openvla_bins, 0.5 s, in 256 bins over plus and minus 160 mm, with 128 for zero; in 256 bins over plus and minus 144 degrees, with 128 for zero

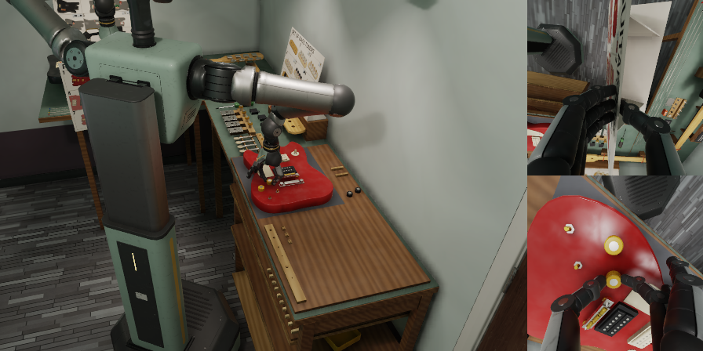R 21 16 1766, -4 80 60, -83 -35 42, 18, tips 0 -21 145, 23 79 145, 0 15 146, -23 78 145. L -615 -477 1868, -5 77 64, -42 -60 68, 0, tips 0 9 144, 23 -6 146, 0 -6 146, -23 -6 146. Base. Camera 1122, 2 -81 -59

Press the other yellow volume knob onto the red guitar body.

128 128 128 128 128 128 45 128 115 132 128 128 128 128 144 135 128 128 128 128 128 128 128 128 128 0 128 128 128 128 128 128 128 128 128 128 128 128 128 128 128
